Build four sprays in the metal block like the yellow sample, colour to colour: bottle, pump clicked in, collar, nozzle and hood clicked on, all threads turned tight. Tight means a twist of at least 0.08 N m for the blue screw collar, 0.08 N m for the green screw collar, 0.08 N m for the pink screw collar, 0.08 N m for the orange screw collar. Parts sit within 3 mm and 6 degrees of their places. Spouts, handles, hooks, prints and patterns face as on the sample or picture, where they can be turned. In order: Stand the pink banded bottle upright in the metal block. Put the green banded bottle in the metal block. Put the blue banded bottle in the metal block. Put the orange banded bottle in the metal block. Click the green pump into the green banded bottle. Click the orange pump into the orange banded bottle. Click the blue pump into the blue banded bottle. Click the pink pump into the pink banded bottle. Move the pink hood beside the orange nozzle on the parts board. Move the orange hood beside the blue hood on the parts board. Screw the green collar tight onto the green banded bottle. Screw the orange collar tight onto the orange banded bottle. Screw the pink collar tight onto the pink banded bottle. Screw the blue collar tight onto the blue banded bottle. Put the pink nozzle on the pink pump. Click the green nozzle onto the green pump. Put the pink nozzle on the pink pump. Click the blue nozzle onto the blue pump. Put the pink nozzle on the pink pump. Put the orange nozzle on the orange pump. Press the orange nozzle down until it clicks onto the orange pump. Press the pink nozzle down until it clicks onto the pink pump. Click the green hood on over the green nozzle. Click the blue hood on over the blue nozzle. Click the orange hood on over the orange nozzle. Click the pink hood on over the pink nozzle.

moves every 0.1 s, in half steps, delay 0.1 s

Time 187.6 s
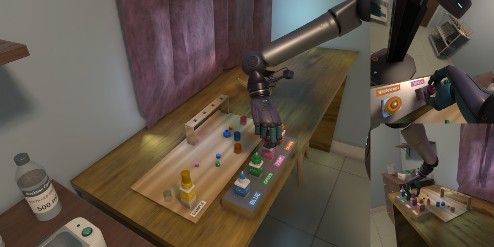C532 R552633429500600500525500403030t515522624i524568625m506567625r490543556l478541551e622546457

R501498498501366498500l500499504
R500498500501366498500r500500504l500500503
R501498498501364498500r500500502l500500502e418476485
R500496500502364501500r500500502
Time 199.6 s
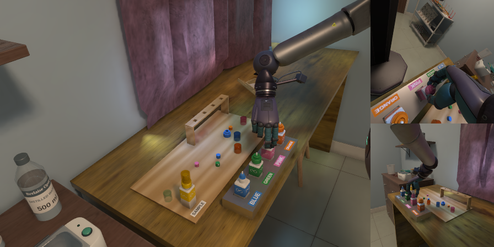C532 R552633429500600500483500401019t510529624i525562625m506564625r490543556l478542551e633545456

Rt509511497i498495498m500494498
Rt502503500i499498500m500498500
R501496498500500500500t499499500i500501500m500501500
R501484498t499497500i500503500m500503500
R499468502500496500500t500495499i500506499m500506499
R494442509500484500500t503491500i500511500m500509500r500500503l501498503
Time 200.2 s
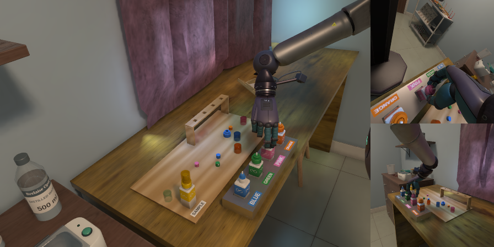C532 R552633429500600500483499401023t510527624i524564626m507566626r490543556l478542551e633544456

R487430523500468500500t504494501i500509500m500506500r500498506l500498505
R470442544502440501500t504497501i499505500r500496505l500499504
R458468563500414500500t502501500i499500500r500498505l500499502e385510513
R448488576501396498500t501501500r500500502l500500502e361524509
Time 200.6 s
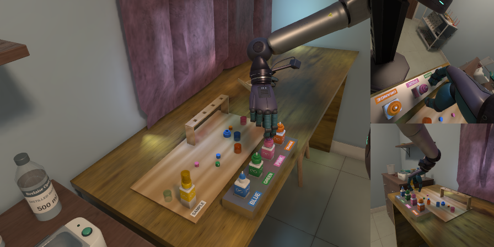C532 R550623433499600500499500400039t513519624i524574625m507573626r490541561l478540555e628540456

R444496581501388498500t501501500r500501503e352520499
R443498583501386498500r500500502e354510488
R444502581501384498500r500500502l501500502e352478472
R445516584501384498500e357468460
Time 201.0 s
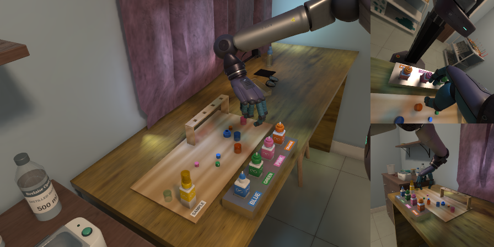C532 R541621447499600499558500419037t515521624i523573625m507573626r490541564l478540557e604543457

R445534586502384501500r500499501e372484460
R445572586502384501500r500499501l500500501
R449602581502390501500l500500501
R458608567503408499500
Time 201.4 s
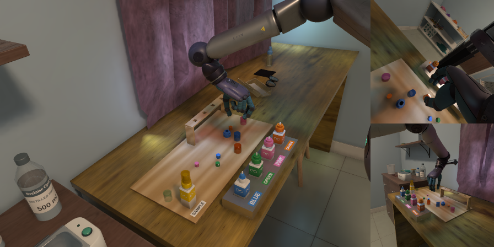C532 R531627461499600499596500473037t515521624i523573625m507573626r490540566l479539558e583541451

R469590550503432499500
R483556528504460500500
R493528512502480501500
hold
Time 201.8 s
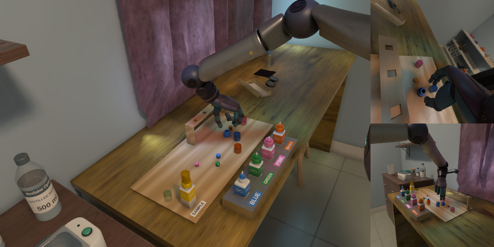C532 R525643471501600499598500517037t515521624i523573625m507573626r490540566l479539559e573549447

hold
hold
R503500499
R503502499502500501500
R504506500
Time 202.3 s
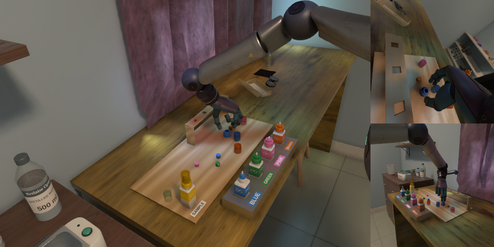C532 R524644471500600499598500521037t515521624i523573625m507573626r490540566l479539559e573550447

R504518500
R502528501502500501500
R502536501
R500536500
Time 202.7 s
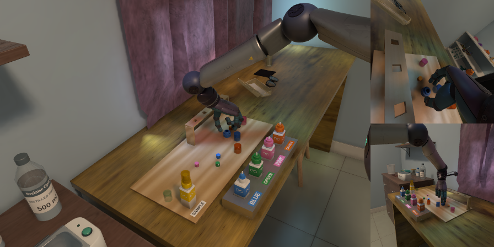C532 R525647472500600500598500520037t515521624i523573625m507573626r490540566l479539559e573551447

R503528499
R503518499t500505500i500495500m500494500
hold
Rt500505500i500495500m500494500
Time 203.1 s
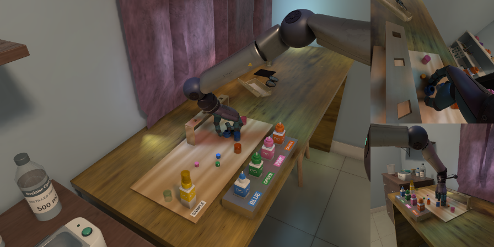C532 R525652472500600501598500521033t515523624i523571625m507570626r490540566l479539559e572555447

Rt500504500i500495500m500494500
Rt500504500i500495500m500494500
Rt500504500i500495500m500494500
Rt500499500i500495500m500499499
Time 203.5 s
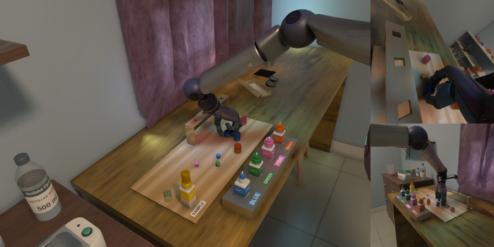C532 R525652472500600501598500521023t515527625i524565626m507564626r490540566l479539559e572555447

Rt500504499i500499500m499497499
R501500498t501510498i500498499m499496498r500501498l500500499
Rt501514497i499497499m499494498r500500497l501500497
Rt501511497m500495498
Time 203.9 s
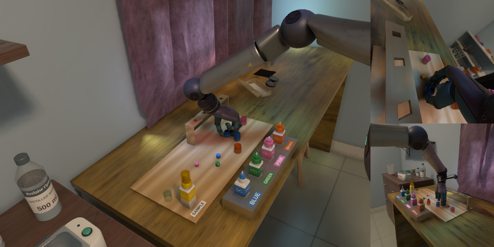C532 R525652472500600501598500521021t515527625i524564626m506563626r490540565l478539559e572555447

Ri499495499m500494498r500500497
R503496499i499494498r500500497l501500498
R503488499t500510498l500500498
R503472499r500500497l500500498
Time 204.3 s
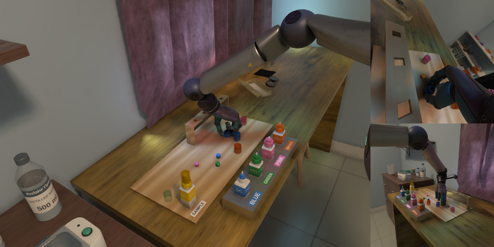C532 R525652472500600501598500521020t516528624i523563626m506563626r490540562l479539556e572555447

R501434496500498500500l500500498
R501396492500492500500
R500366472500470500500i500496499r500501497l500501498
R503358449500446500500
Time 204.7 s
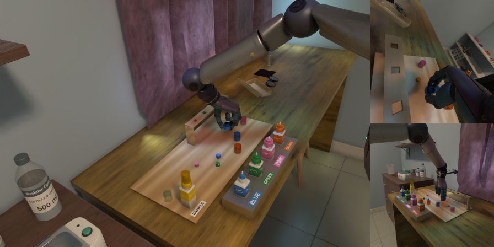C532 R525640471500600501597500523020t515527625i523563625m506562626r490540559l479540553e574549448

R503380426500418500500e545380494
R505412412500402500500t500512497i499495499m500494498r499501499l500501499e545396490
R505452401498392499500t500514496i499494498m500493497e539416488
R504478398500388500500l500501499e534438490
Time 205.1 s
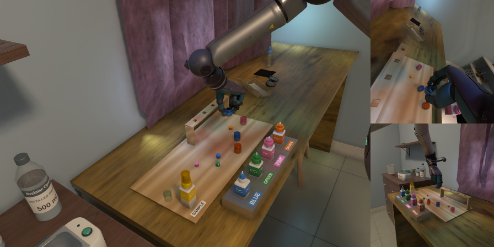C532 R525621459499600501576500565020t515528625i524563625m506563626r490541557l478541552e581528447

R504494396500386500500r500501499
R504498396500386500500
R504498396498388499500r500502499
R506498399498388499500e533466492
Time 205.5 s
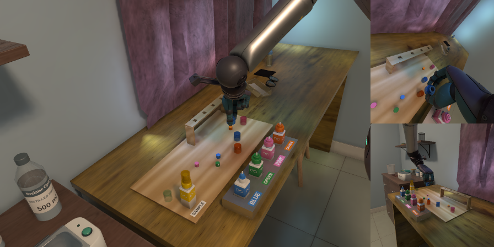C532 R525620441499600500518500598020t515528624i524563625m506563626r490542556l478542551e587518445

R506500399500388500500e538472498
R506500399500388500500e540478501
R504500398500388500500e540480501
R504498398497388501500e541482499
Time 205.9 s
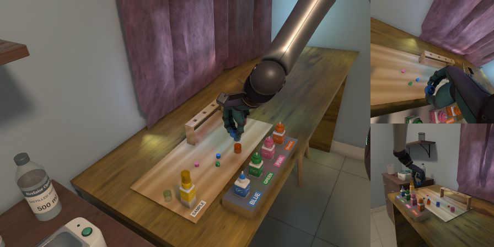C532 R525620424500600500453500588020t515528624i524563625m506563626r490543556l478542551e593512444

R504498398497388501500e541482499
R506498399497388501500e536482497
R504498403499388502500e524482492
R503502406499394502500e508482490
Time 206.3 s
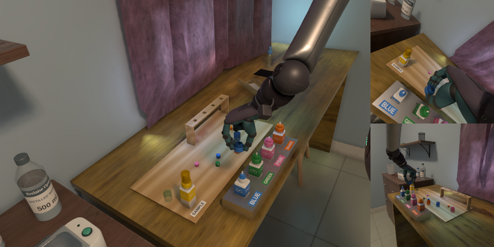C532 R526620406500600499408501540020t515528624i524563625m506563626r490543556l478542551e599509444

R503512422499412502500e493496497
R501522442497434501500e481512503
R500522468498460499500e484518509
R500514485e491516507
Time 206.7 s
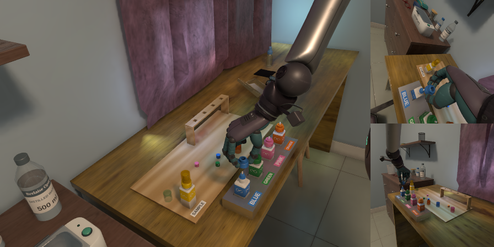C532 R526622394500600499400500491020t515528624i524563625m506563626r490543556l478542551e599507443

Re497508503
hold
R502500501
hold
hold
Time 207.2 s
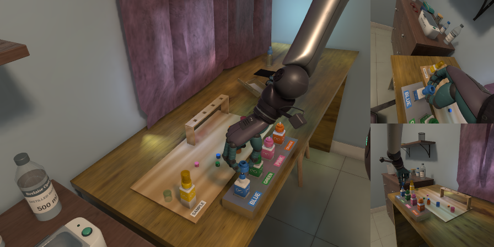C532 R526623392501600499401501486020t515528624i524563625m506563626r490543556l478542551e597509443

hold
R500498500501500503500t501515496i498493498
R500500500m500492497
R500506500
R501514498502500501500
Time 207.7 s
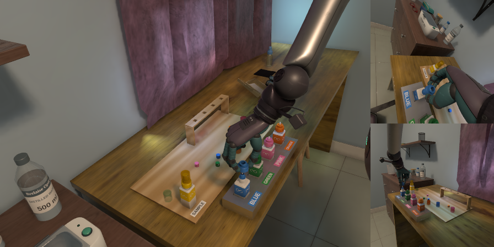C532 R526623393500600499401500486020t515528624i523563625m506563626r490543556l478542551e598510444

R501524498
R501532498
R500534500
R503532499
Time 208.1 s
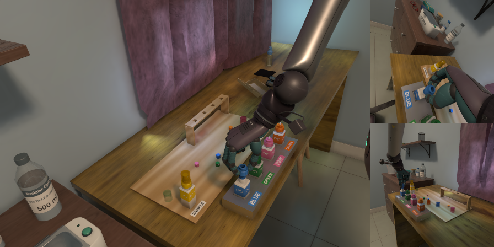C532 R526627393500600500401500486020t515528624i523563625m507563626r490543556l478542551e596514446

R503524499
R503514499500502500500
R502506501500508500500
R503502499500520500500
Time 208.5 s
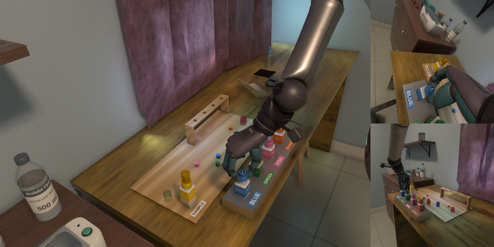C532 R526632393500600500401500486020t515528624i523563625m507563626r490543556l478542551e595520449

R501502498500550500500
R501502498500582500500e460572514
R501502498500612500500
R503500499500628500500e397602489
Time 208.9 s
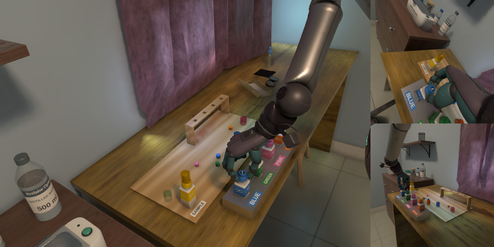C532 R525632393500600500401500510020t515528624i523563625m507563626r490543556l478542551e593526450

R503500499500636500500
R503502499503638499500e379606458
R505502498503640499500e385580448
R505502498503640497500e386524429
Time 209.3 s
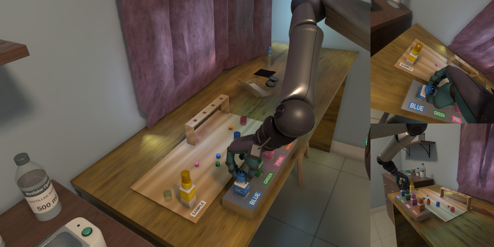C532 R525632393499600499436500577020t515528624i523563625m507563626r490543556l478542551e575543448

R505502498503638497500e395464418
R503500497503638499500e414432419
R503500497501640498500e440434433
R501500496500642500500
